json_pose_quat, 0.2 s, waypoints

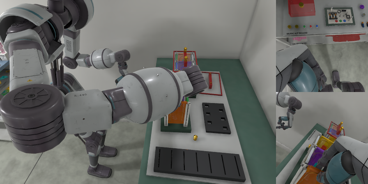R 634 -204 1042, -3 6 -100, 0 100 6, 3, tips 20 45 154, 34 66 155, 9 69 155. L 235 135 776, -56 -51 -66, -69 -16 71, 0, tips 30 -55 100, 26 -60 154, 8 -54 93. Base. Camera 600 -828 1635, -17 74 -65, 98 16 -7
{"right": {"position": [0.634, -0.204, 1.042], "rotation": [0.017, 0.001, -0.999, -0.032], "gripper": 0.003, "thumb": [0.020, 0.045, 0.154], "index": [0.034, 0.066, 0.155], "middle": [0.009, 0.069, 0.155]}, "left": {"position": [0.235, 0.135, 0.776], "rotation": [0.402, 0.755, -0.509, -0.099], "gripper": 0.000, "thumb": [0.030, -0.055, 0.100], "index": [0.026, -0.060, 0.154], "middle": [0.008, -0.054, 0.093]}, "base": [0.000, 0.000, 0.000]}

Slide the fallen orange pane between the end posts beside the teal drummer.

{"right": {"position": [0.634, -0.204, 1.032], "rotation": [0.015, 0.002, -0.999, -0.032], "gripper": 0.000, "thumb": [0.022, 0.062, 0.148], "index": [0.031, 0.056, 0.151], "middle": [0.009, 0.063, 0.152]}, "left": {"thumb": [0.030, -0.055, 0.099], "index": [0.026, -0.059, 0.154]}}
